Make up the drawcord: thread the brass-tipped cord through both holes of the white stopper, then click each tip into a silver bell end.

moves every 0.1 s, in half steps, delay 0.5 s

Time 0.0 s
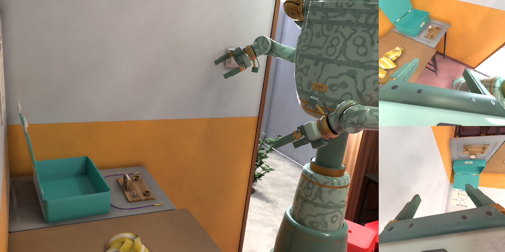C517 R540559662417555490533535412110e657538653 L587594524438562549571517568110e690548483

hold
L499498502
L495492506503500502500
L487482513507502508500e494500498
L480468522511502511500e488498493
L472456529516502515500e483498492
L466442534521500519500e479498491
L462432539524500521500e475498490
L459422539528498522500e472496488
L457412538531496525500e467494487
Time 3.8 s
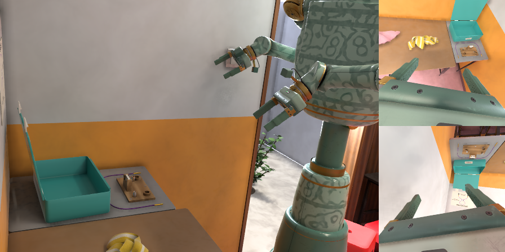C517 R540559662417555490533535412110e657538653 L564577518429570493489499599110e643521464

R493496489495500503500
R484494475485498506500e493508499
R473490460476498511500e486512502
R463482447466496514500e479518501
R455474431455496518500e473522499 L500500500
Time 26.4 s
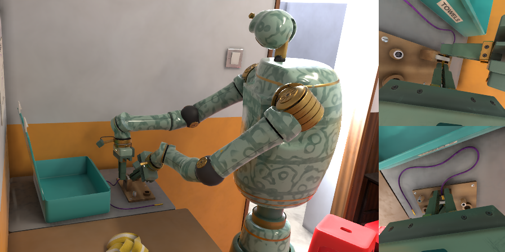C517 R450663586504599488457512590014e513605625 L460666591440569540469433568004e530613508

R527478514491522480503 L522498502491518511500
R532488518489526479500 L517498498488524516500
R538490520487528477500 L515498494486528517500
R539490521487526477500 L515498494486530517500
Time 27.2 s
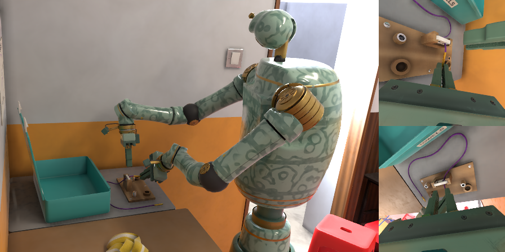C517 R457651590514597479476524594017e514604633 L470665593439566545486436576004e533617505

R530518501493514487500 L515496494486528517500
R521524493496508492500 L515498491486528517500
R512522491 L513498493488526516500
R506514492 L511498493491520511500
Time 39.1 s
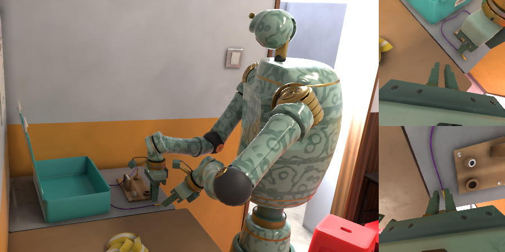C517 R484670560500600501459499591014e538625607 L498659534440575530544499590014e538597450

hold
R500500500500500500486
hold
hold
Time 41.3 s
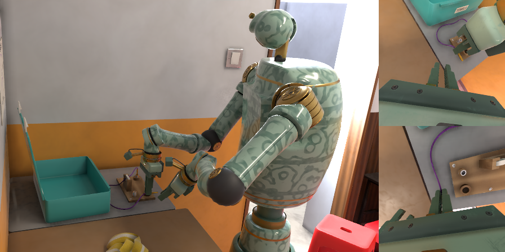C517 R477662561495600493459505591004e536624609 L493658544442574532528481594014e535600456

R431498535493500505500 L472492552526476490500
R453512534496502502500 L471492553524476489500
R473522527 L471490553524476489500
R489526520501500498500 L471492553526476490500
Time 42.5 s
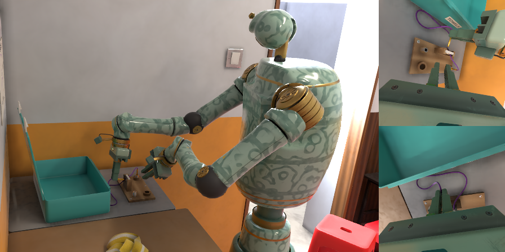C517 R444661578489597481459513590004e517609617 L472655578440570540470435569014e530613488

hold
hold
hold
hold
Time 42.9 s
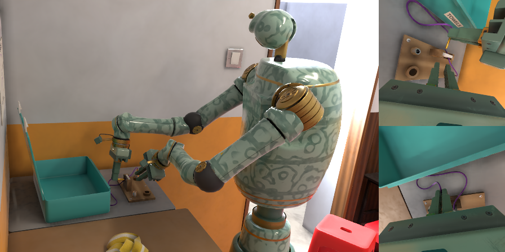C517 R444661578489598481459513590004e517609617 L466661583440570539468434567014e529613496

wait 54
R502500501501500498500 L500500500
R508502503502500494500 L499502502
R512504504505498491500 L495504503
R511506506506498489500 L495504503
R511506506506500489500 L496504505502502501500
R513504506506500489500 L496504505
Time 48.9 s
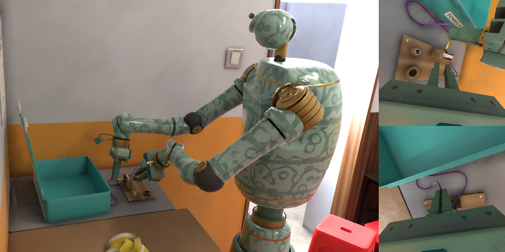C517 R444661578489598481459513590004e517609617 L466661583440569539468434568014e529613497

R513504506503498490500 L496504502
R513504506503498490500 L498504503
R513502506503500492500 L495504503
R512500504504500495500 L495504503
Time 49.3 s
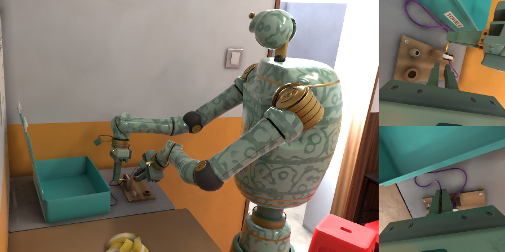C517 R446662579495598484459513590004e516608616 L465662584440569539468434568014e529612498

R512500504 L496504502
R512500504 L498504503
R512500507 L496504505
R511498506 L496504505
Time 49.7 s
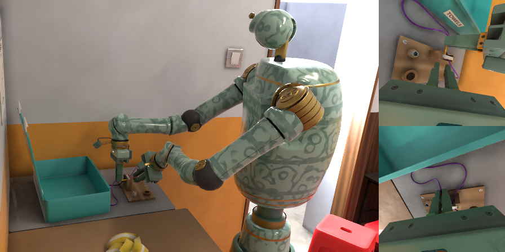C517 R448664580502599486460513590004e514606614 L465663585440569540469433567014e528612498

R509500505 L495504503499500502500
L495506503
L496504502
hold
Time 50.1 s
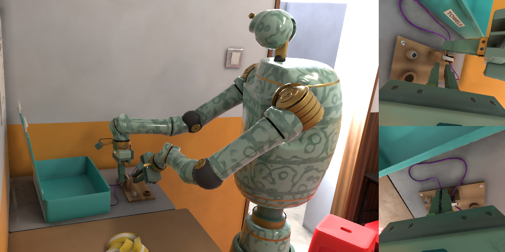C517 R451664581504599488460513591004e516608615 L463664585440569540469433567014e528612500

R501498498
hold
hold
hold
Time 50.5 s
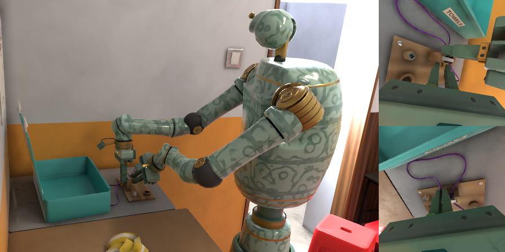C517 R452664582505599488460513591004e517610616 L462665586439569540469433568014e528612502

hold
hold
hold
hold
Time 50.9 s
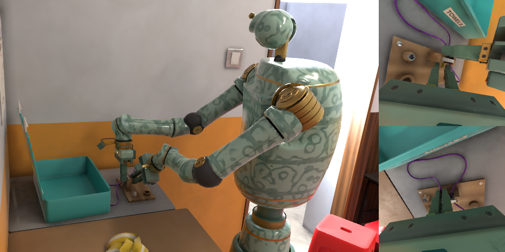C517 R452664582505599488460513591004e517609616 L462666586439569540469433568014e528612502

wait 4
L502500501502500501486
hold
L500498500500500500500
L500498500
hold
hold
R500500500500500500510
hold
hold
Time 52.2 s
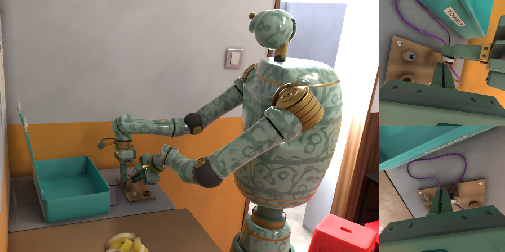C517 R452664582505599488460513591004e517609616 L462666586439568540469433568004e528612502

hold
R502488497 L509498502
R502472497 L521498509
R505454497498500499500 L533498513
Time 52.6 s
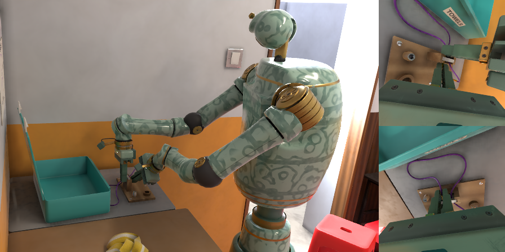C517 R452664583504599489460512591014e517609616 L462666586439568540469433568004e528612502

R512444501497502498500 L537498514
R518452509495508493500 L533498510498506503500
R524470514493518487500 L526498505493514509500
R530482516491524480503 L518498499489522514500
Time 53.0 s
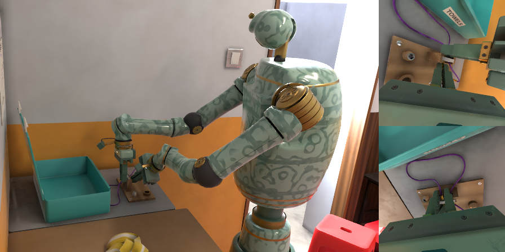C517 R452663583504599489460512591014e517609616 L462666587439568540469433568004e528612502

R535486517489524479500e509510525 L515498494488526516500
R538488520488524480500e509510543 L515496494488528516500
R539490521487526477500e509506556 L515496494486528517500
R539490521487526477500e508502560 L515496494488528519500
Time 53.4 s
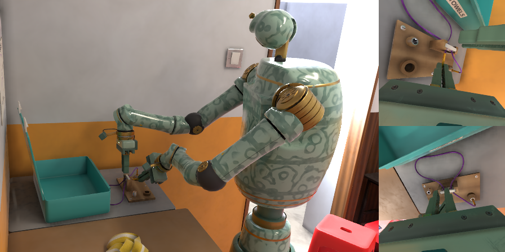C517 R454653583506599486462515591014e518610617 L469665589439568541471433568004e531615502

R538490520487526477500e510500564 L513498493489528517500
R536498516488522480500e515502552 L513498493488530516500
R533512506490518484500e519510530 L515498494486530517500
R527522495495512491500e518516509 L515498494486528517500
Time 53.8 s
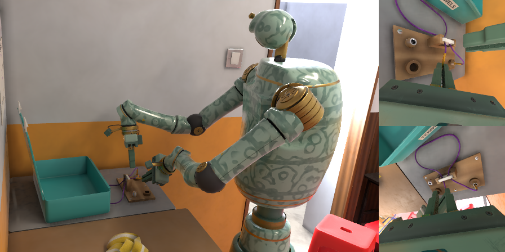C517 R461650587516596476482527595017e520613623 L473665588440565546492437578004e529613497

R517524491e514516496 L516498492486528517500
R509520492500500497500 L513498493489524514500
L509498495491518511500
L507498498495512506500
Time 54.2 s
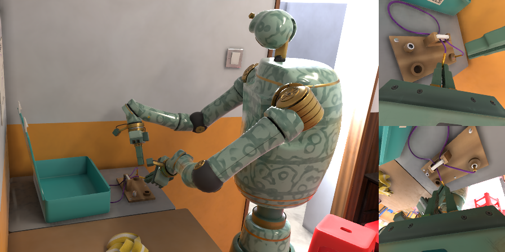C517 R469649591524590464504536593017e523613635 L476664587442562553517445582004e527610491

hold
hold
hold
R505508494500502503500
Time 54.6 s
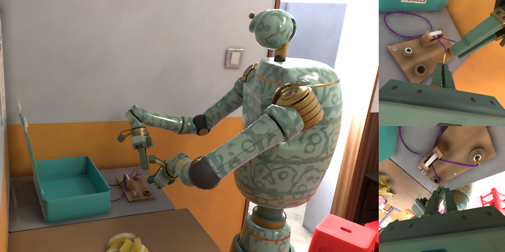C517 R473654589527588461510538592017e526616635 L479664586445560558539457581004e524606488

R509518489
R510520487500502503500
R507518491500502503500
R505512494500502503500
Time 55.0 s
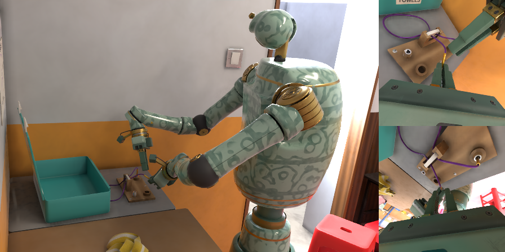C517 R473654589527588461510538592017e526616635 L480664585447560560545460580004e523605487

hold
hold
R500498500500500500483
hold
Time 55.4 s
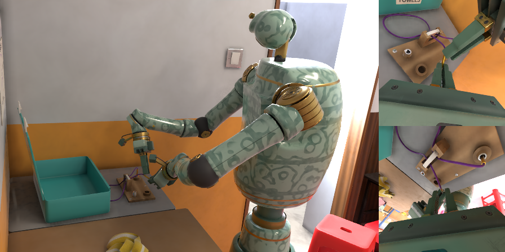C517 R474657587525588460511538592017e528618634 L480664585447560560544459580004e523605487

hold
hold
hold
hold
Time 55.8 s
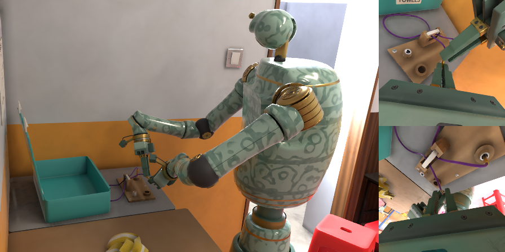C517 R475659587524589460511538592017e529619633 L480664585447560560544459580004e523605487

L500500500500500500510
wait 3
L508492493499500502500
L516482482496500502500
R500498497501498506500 L527474465492498501500
